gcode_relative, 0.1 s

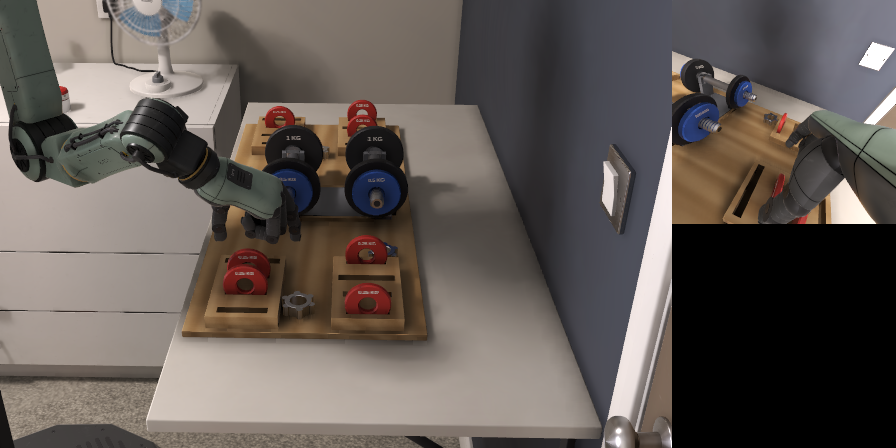R 337 -372 112, 18 28 -94, 84 -54 1, 68, tips 19 -3 149, 19 115 150, 8 52 89, -13 48 79. Base. Camera -144 -1385 738, 46 75 -48, 85 -52 1

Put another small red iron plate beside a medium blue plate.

G91 G1 X-11.4 Y-9.9 Z-7.1 A0.0 B0.0 C0.0 S67.9
